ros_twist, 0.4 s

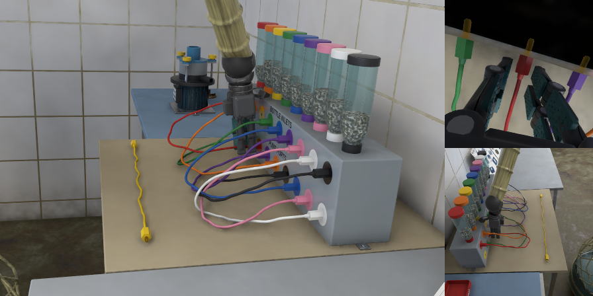R 857 -56 50, 14 -1 -99, -11 -99 0, 30. Base. Camera 327 -1335 503, 32 89 -32, 94 -32 5

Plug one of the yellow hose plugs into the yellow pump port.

twist: {linear: {x: -0.055, y: 0.006, z: 0.117}, angular: {x: 0.00, y: 0.00, z: 0.00}}
gripper: {position: 0.030}
cmd_vel: {linear: {x: -0.001, y: 0.000}, angular: {z: 0.000}}
